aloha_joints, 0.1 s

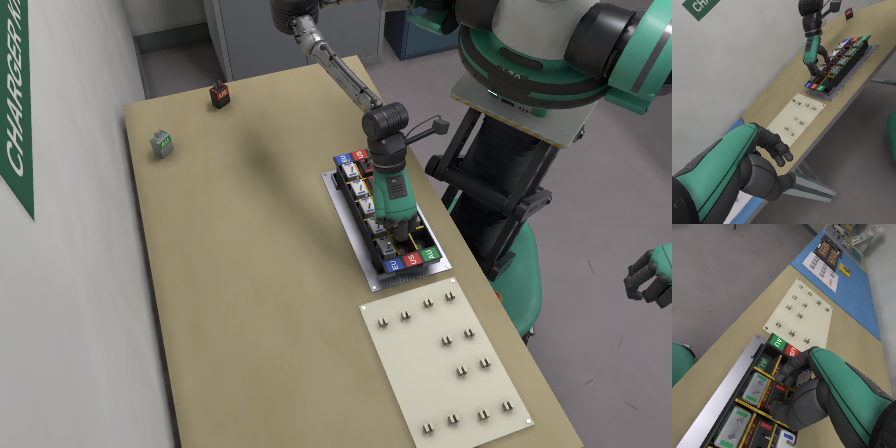R joints 97 46 -98 118 76 -59 23, 427 -49 869, -14 -15 -98, 60 78 -21, 28, tips 15 23 125, 25 66 126, 7 67 125, -10 42 56, -22 41 51. L joints 59 107 -48 115 130 -60 -48, 401 372 1004, 3 -4 -100, -62 78 -5, 13, tips 15 -33 124, 24 -61 126, 6 -61 125, -10 -41 66, -22 -39 60. Torso joints 221. Base. Camera 1029 246 1751, -48 -35 -80, -60 80 0
[1.035, 1.873, -0.838, 2.004, 2.264, -1.042, -0.838, 0.14, 0.015, -0.033, 0.124, 0.024, -0.061, 0.126, 0.006, -0.061, 0.125, -0.010, -0.041, 0.066, -0.022, -0.039, 0.060, 1.695, 0.802, -1.712, 2.055, 1.327, -1.022, 0.406, 0.29, 0.015, 0.023, 0.125, 0.025, 0.066, 0.126, 0.007, 0.067, 0.125, -0.010, 0.042, 0.056, -0.022, 0.041, 0.051, 0.221, 0.000, 0.000, 0.000]

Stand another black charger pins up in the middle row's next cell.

[1.035, 1.873, -0.838, 2.004, 2.264, -1.042, -0.838, 0.14, 0.015, -0.033, 0.124, 0.024, -0.061, 0.126, 0.006, -0.061, 0.125, -0.010, -0.041, 0.065, -0.021, -0.039, 0.060, 1.694, 0.803, -1.712, 2.055, 1.327, -1.020, 0.406, 0.41, 0.015, 0.018, 0.124, 0.024, 0.073, 0.126, 0.007, 0.073, 0.125, -0.010, 0.041, 0.058, -0.021, 0.039, 0.053, 0.221, 0.000, 0.000, 0.000]
